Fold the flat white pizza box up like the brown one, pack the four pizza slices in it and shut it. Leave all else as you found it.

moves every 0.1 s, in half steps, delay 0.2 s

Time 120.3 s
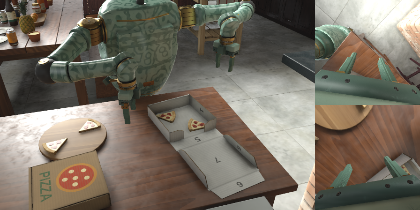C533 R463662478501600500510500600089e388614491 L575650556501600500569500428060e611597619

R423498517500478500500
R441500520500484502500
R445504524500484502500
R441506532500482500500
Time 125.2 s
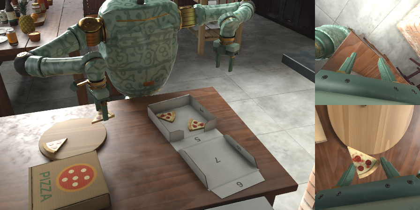C533 R446662480500600500450500586070e374615500 L575650556501600500569500428060e611597619

R595498476500482500500
R601498484498482498500
R604500494498482498500
R606500504498482498500
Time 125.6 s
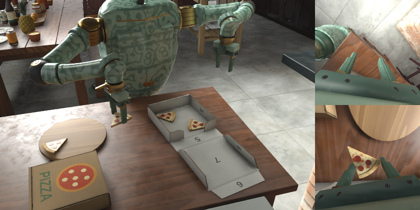C533 R464662476500600501440499580070e393618489 L575650556501600500569500428060e611597619

R606498512500482498500
R601500520500482500500
R599504528498484498500
R595514536498484498500
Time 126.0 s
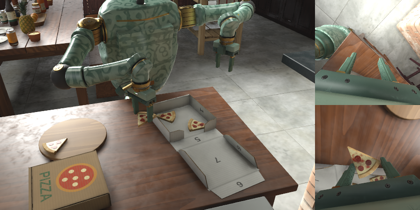C533 R490662478499600500428499569070e416619484 L575650556501600500569500428060e611597619

R589522541500484498500
R573524537500486498500
R553520530500490498500
R527510519
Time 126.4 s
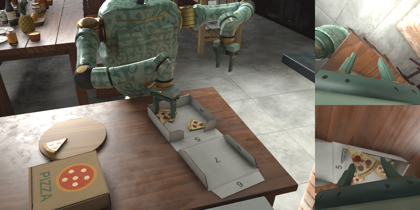C533 R508667486499600500421499561070e435622485 L575650556501600500569500428060e611597619

R508502506
hold
hold
R500522498e500526508
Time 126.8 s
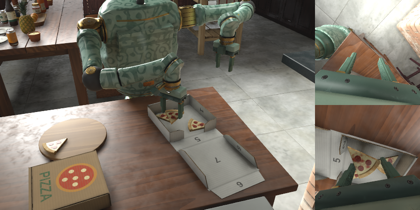C533 R510668488500600500420500560070e438623486 L575650556501600500569500428060e611597619

R500548498
R500560498
R500558500
R500548502
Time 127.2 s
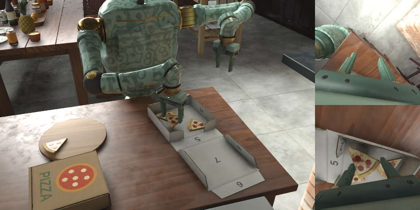C533 R510678487500600500420500560070e438630488 L575650556501600500569500428060e611597619

R500534500
R500518500
hold
hold
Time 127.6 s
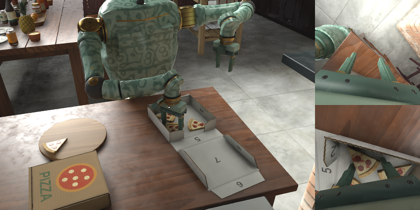C533 R511685487500600500420500560070e438635491 L575650556501600500569500428060e611597619

R498500502500500500519
hold
hold
hold
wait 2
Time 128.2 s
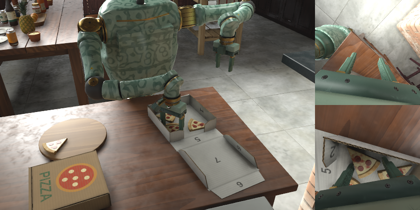C533 R510685487500600500420500560089e438636491 L575650556501600500569500428060e611597619

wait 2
R500470500
R500442500
R498426500
R496424500
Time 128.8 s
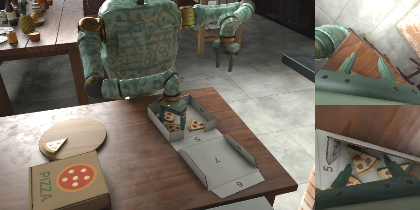C533 R510679487500600500420500560089e438631489 L575650556501600500569500428060e611597619

R486436497500502500500
R472454491500504500500
R449472482500506500500e452486490
R427484477500508500500e430494493
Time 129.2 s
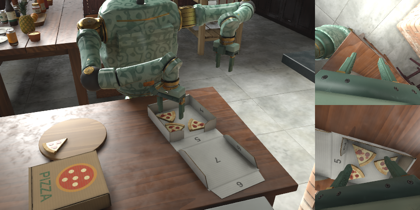C533 R507665486500600500421500561089e435621485 L575650556501600500569500428060e611597619

R413492475500512500500e416494495
R407494473500512502500e410494501
R403496472500512502500
R403498474500514500500
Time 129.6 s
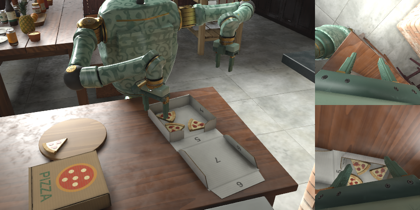C533 R486662480500600499427501568089e417620484 L575650556500600500569500428060e611596619

R403500474500514500500
R403500474502514502500
R403498476502514502500
R403500478500514502500
